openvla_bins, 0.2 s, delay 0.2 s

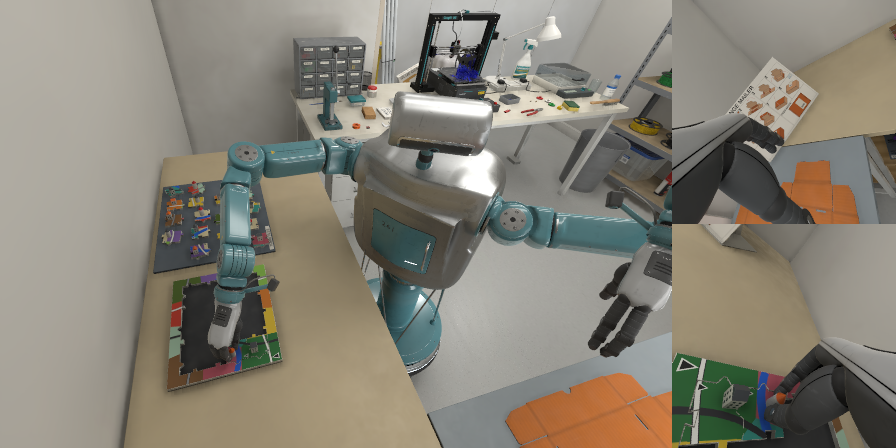R -241 294 767, -5 76 65, -27 61 -74, 5, tips 15 32 125, 16 59 126, 7 45 65. L 431 151 536, -5 73 68, 59 -53 62, 96, tips 15 12 123, 21 -106 124, 4 -106 125. Base. Camera 1578, 5 -73 -68

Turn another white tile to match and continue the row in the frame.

129 114 116 128 125 125 37 128 128 128 128 129 127 128 127 130 128 128 128 128 128 128 255 128 128 128 128 128 128 128 128 128 128 128 128
